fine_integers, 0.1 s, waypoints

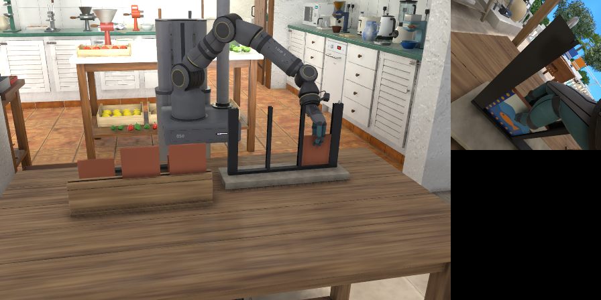R 474 360 896, 4 -5 -100, 100 1 4, 6, tips 13 29 104, 20 47 106, 5 47 105. Base. Camera 1632 -156 1339, -92 18 -36, 19 98 1
47421,36011,89556,21645,21890,-80,563,1309,2890,10430,2043,4722,10610,479,4705,10531,0,0,0

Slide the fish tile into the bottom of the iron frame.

47393,35929,100104,20996,21175,1364,2474,1290,1964,10433,2035,5833,10542,480,5817,10517,-3,-14,-7
